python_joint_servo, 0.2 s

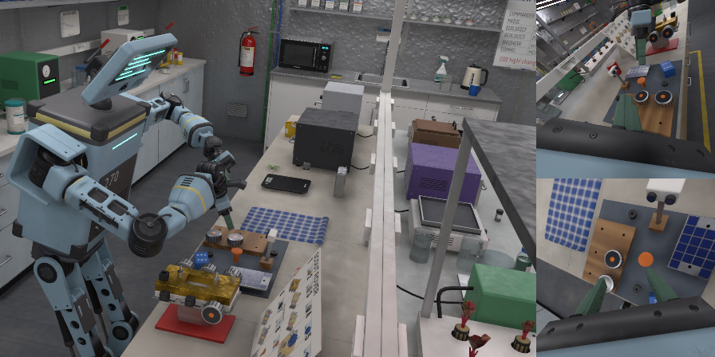R joints 76 11 -66 100 59 -87 48, 454 66 161, 21 37 -90, 51 -83 -22, 69. L joints 88 93 -99 128 163 -17 45, 392 275 207, 55 -78 -31, -73 -25 -64, 0. Torso joints 500. Base. Camera 846 -1487 953, -16 92 -37, 98 20 9
right.servo_j([1.332, 0.200, -1.152, 1.739, 1.030, -1.515, 0.839])
right.gripper.move(0.069)
left.servo_j([1.534, 1.627, -1.723, 2.233, 2.842, -0.296, 0.792])
left.gripper.move(0.000)
torso.move(0.500)
base.move(0.000, 0.000, 0.000)

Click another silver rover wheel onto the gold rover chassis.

right.servo_j([1.355, 0.064, -1.259, 1.589, 0.926, -1.473, 0.748])
left.servo_j([1.532, 1.626, -1.721, 2.232, 2.841, -0.297, 0.792])
